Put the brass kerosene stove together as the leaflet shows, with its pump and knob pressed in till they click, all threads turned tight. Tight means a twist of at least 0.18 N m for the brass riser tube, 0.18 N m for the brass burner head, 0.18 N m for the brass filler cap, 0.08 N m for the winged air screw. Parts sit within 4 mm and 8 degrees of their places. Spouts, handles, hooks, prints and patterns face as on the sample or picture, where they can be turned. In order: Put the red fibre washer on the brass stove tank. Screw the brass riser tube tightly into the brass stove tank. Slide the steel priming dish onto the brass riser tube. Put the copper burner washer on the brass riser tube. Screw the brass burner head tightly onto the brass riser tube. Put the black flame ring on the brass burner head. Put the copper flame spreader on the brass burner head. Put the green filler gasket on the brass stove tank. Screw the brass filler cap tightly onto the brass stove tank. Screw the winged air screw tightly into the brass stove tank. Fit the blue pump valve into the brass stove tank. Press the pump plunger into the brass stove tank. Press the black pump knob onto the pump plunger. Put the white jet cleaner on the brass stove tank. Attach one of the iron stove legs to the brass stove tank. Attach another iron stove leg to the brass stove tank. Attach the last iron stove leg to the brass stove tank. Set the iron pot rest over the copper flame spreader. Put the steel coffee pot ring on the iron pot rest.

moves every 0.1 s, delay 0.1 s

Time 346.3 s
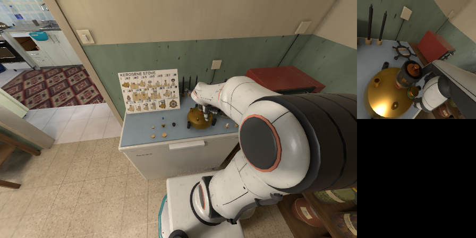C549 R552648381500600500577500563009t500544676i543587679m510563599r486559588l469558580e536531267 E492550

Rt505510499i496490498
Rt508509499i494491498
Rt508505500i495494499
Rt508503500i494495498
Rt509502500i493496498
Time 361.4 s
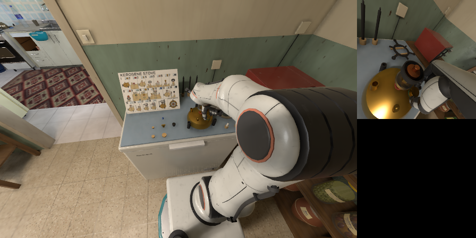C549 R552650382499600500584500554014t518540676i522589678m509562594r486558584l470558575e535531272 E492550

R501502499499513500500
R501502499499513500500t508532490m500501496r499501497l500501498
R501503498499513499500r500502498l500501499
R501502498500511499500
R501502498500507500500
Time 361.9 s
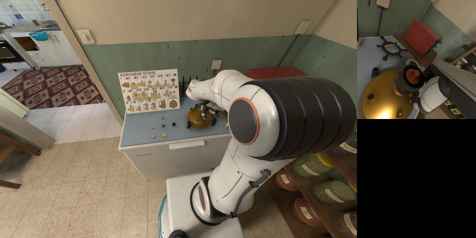C549 R552650382500600500594500534014t516540676i522589678m509563589r486559580l469559573e534532278 E492550

R501500499500499500500
Rt512532490m500501500r499501499
R501500499
hold
hold
R501500499500495500500t510526493i504476492
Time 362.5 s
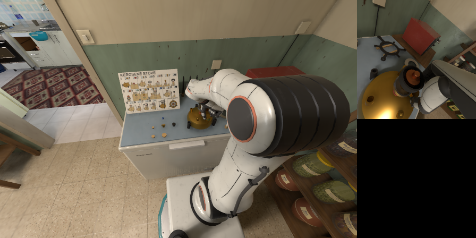C549 R552650382500600500594500534015t517540676i522589678m509564589r485561579l469560572e534532277 E492550

R501500499500488500500t504510498i502491498
R501499499500487500500t499500500i500501500
R501498500501489500500t498499500
R500491500501493500500t497499500i499501500
R500482499t498499499i499502499
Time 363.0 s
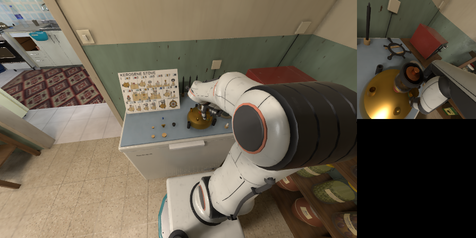C549 R552649381500600500586500552019t518537677i522591678m509564589r485561579l469560572e535531271 E492550

R497471500500498500500t500496499i500506499m500499502r500499501l500499501
R495464499500497500500t502493500i500510500m500497505r500499505l501497504
R492458499500496500500t503495500m500496508r500498505l502496506
R490454499499495500500t504498501m500498510r500498510l501499506
R488453499499494500500i500501500m500500509l501499504
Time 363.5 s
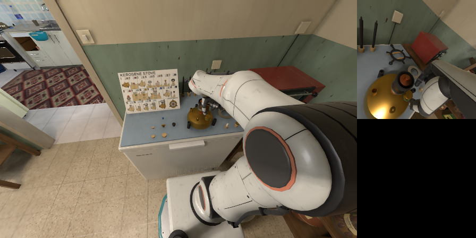C549 R550631382500600501582499557027t519532676i521600678m509560596r486559584l469556577e536531260 E492550

R484454499499493500500m499502507r500500505
R473467498499494501500m500500503r500500503l500500502
R463480498499495501500m500501503r500500503l500500502
R461488498499495500500l501500502
R464492499500495500500r500500502l501500502
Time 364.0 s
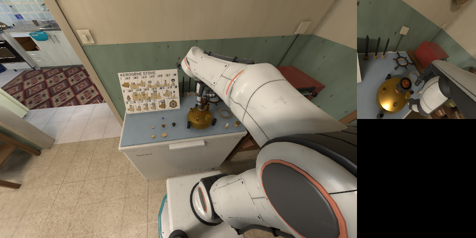C549 R536613381501600500576499565028t521532677i521601678m509561604r486557592l469556582e538531256 E492550

R471495499500496501500l501500502
R477496499499497501500l500500502
R485497499499498501500
R491499499
R496499500500499501500
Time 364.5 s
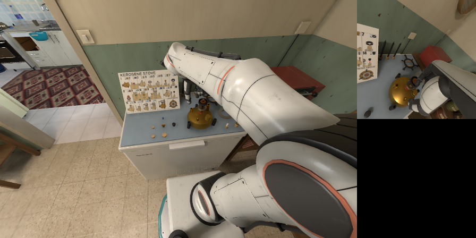C549 R523610381501600500572499569028t521532677i521601678m509562605r486557594l469556584e539531258 E492550

hold
hold
hold
Rt500499500i500502500m499500501
Rt500489502i501514503m499501514
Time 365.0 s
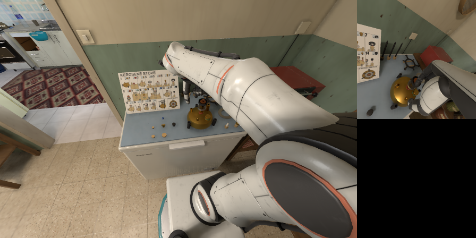C549 R522610381501600500572500570028t521532677i522602678m509562605r486557594l469556584e539531258 E492550

Rt500472502i503525503m497520549
Rt501462500i508539499m497552566
Rt501463496i510533496m499581554
Ri509521496m502560525
Ri505508498m503535503
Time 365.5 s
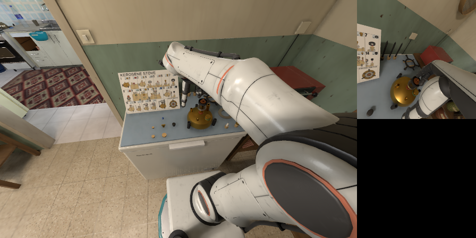C549 R522610381500600500572500570132t522488676i532646677m507634678r486557594l469556584e539531258 E492550

Rm502515500
hold
hold
R497497499t500505501i500497501m500499500
R493496499500498500500t500513502i500490501m500492500
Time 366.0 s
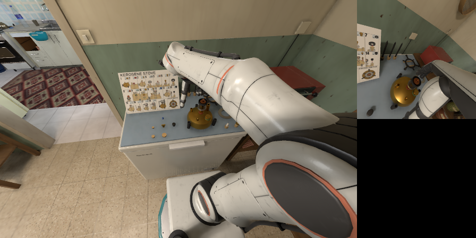C549 R522610381500600500572500570136t522485675i534648677m509648678r486557594l469556584e539531258 E492550

R487504499500494500500t500518502i500485501m500488500
R482514498500490501500t499514501i500488500m500488500
R479521498500487501500t499511500i500489500m500488500
R478523498500486500500t500510500i500488500m500488500
R477525498501485500500t500511500i500488500m500488500
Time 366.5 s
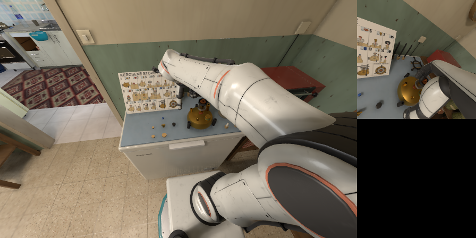C549 R512617380501600499557500582101t521507677i534628678m509630678r486557594l469556584e539531258 E492550

R477525498501485501500t500511500i500489500m500488500
R477525498500485501500t500509500i500488500m500488500
R477525499500485501500t500508500i500488500m500488500
R476525498501485501500t500509500i500488500m500488500
R476525498501486502500t500509500i500489500m500488500
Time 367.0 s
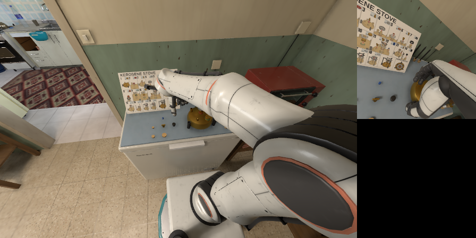C549 R498631380501600500532500595067t521521677i534609678m508611678r486557594l469556584e538531261 E492550

R476525498500485502500t500509500i500495500m500494500
R476525498500485501500t500503500i500496500m500495500
R477525498501485501500t500503500m500497500
R477525499501485501500t500502499i500498499m500498499
R478524499500486501500t501513498i499493499m500494499r500500497l501500498
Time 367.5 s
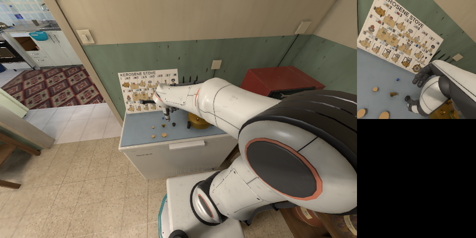C549 R485645379501600500504500600051t521529677i534601678m508602678r486557594l469556584e535531267 E492550

R478523499500487501500t500503500i500499500m500499500r500499500l501500500
R482521498500489502500t501510498i500495499m500495499r500500498l501500498
R487520498501491502500t499495501i501504501m501502501r500500502l500500502
R492517499501494501500r500500501
R496515500500497501500i500504501
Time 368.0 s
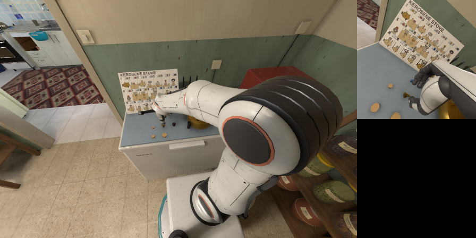C549 R476656378500600500486500599045t521534676i534600678m509600678r486557594l469556584e530531275 E492550

R499510500500499501500m500501500
R501506500
R501502500
R501501500
hold
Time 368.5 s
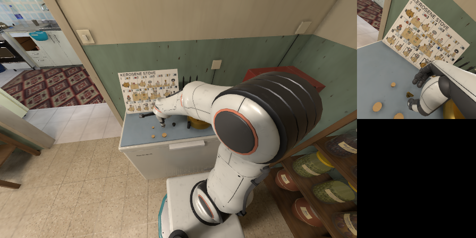C549 R475660378499600500485500599048t521532677i533601678m509601678r486557594l469556585e529532277 E492550

hold
hold
R500504499500501500500t500506500i500494500m500495500
R500509498500503500500
R501513498t500506500i500494500m500495500
R501513499t500505500i500494500m500495500
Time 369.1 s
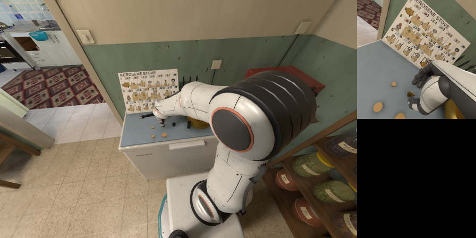C549 R475663378499600499487501599038t521537677i533596678m509597678r486557594l469556585e527532279 E492550

R501510500t500504500i500494500m500495500
R501506499t500505500i500494500m500495500
R501502499t500505500i500494500m500495500
Rt500505500i500494500m500495500
Rt500505500i500494500m500495500
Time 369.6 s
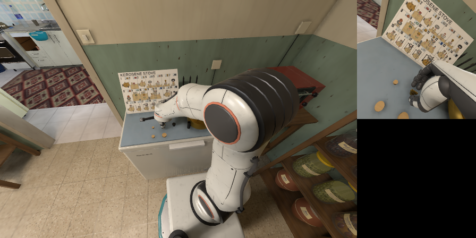C549 R475667378499600499487501599023t521544677i534587678m509589678r486557594l469556585e526533281 E492550

Rt500505500i500494500m500495500
Rt500505500i500494500m500495500
Rt500505500i500494500m500495500
Rt500505500i500494500m500495500
Rt500505500i500494500m500495500
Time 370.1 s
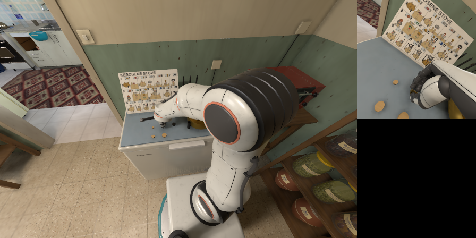C549 R475667378499600499487501599008t522551677i534578679m509582678r486557594l469556585e526533281 E492550

Rt500505500m500494500
Rt500502499i500497499m500499499
Rt500507497i499496498m500498498r500500498l501500498
Rt501512495i498494497m499496497r500500496l501501496
Rt501515495i498493497m499494497r500500496
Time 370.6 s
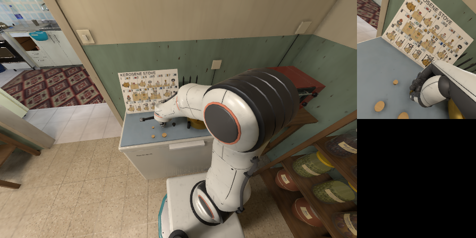C549 R475667378499600499487501599003t521553677i534575679m509579678r486557593l470556584e526533281 E492550

Rt501513496r500500496l501501496
Rr500500496l501501497
Rr500500496l501501497
Rr500501496l500501497
hold
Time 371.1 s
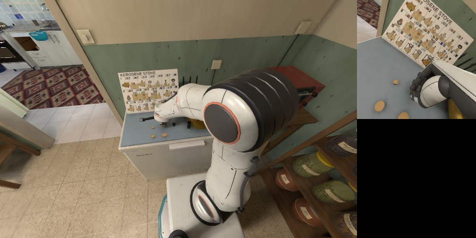C549 R475667378499600499487501599002t521554676i534575678m509579678r486557587l470558578e526533281 E492550

R501498500r500501496l500501497
R503490500501502500500
R506482499501504500500t502513496r500501496l500501497
R512480499500510500500
R518481499499516500500
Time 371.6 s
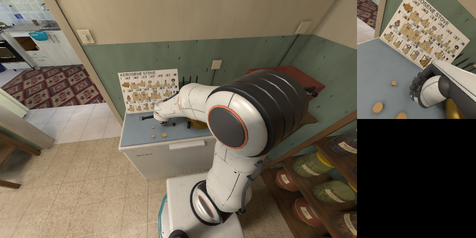C549 R477662378499600500492500600002t521554676i534575678m509579678r486558581l469559574e529532277 E492550

R520482499500518500500r499502499l500500499
R520483500500518499500
R520483500500518499500
R520482500500519500500r500502499
R521483500500519499500
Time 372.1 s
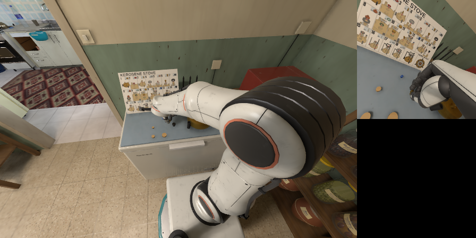C549 R487653378499600501525500597002t521554676i534575678m509579678r486560580l469559573e532531271 E492550

R521483500499519499500
R520483500499518499500
R520482501500519499500
R520483500500519499500
R520483500500519499500
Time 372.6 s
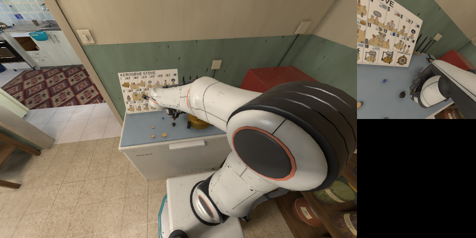C549 R498643378499600501558500582002t521554676i534575678m509579678r486561579l469559573e533531270 E492550

R521483501499519499500
R521483501499518499500
R521483501500518499500
R520483500500519499500
R520483501499519500500
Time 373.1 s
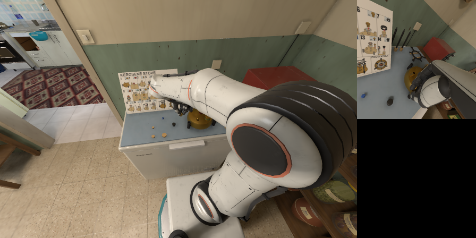C549 R509634378499600501582500557002t521554676i534575678m509579678r486561579l469559573e533531271 E492550

R520483501499519500500
R521483501500519499500
R521483501500518499500
R521484501499518499500
R522485500499519499500
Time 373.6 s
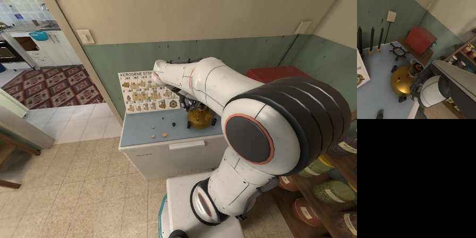C549 R519625379499600501597500526002t521554676i534575678m509579678r486561579l469559573e532531275 E492550

R523488501500519499500
R525492501500519499500
R523500501499519499500
R520509501499518499500
R514518501500518499500
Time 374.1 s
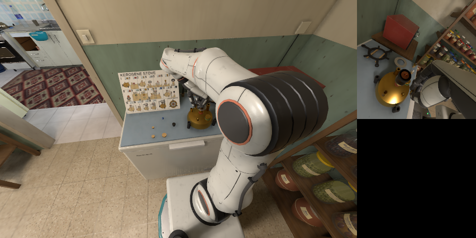C549 R531622379500600501600500490002t521554676i534575678m509579678r486561579l469559573e530532282 E492550

R509523500500519500500
R505524500500518500500
R505525500500517499500
R504524500500514500500
R503522500500509500500
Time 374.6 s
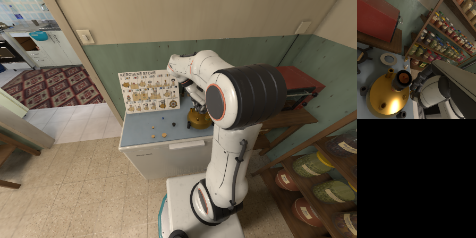C550 R535635379501600501591499458002t521554676i534575678m509579678r486561579l469559573e528536294 E492550

R502517499500505500500
R501511499
R501504499
R501501499
hold
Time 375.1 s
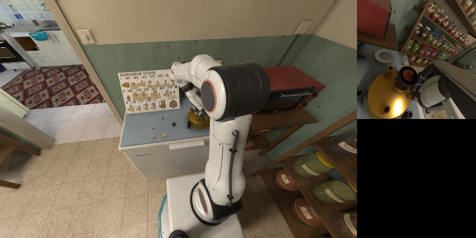C550 R536642379501600501588499452002t521554676i534575678m509579678r486561579l469559573e528537297 E492550

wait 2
R500500499
R499501499
R500502500
R500504500
R501505499
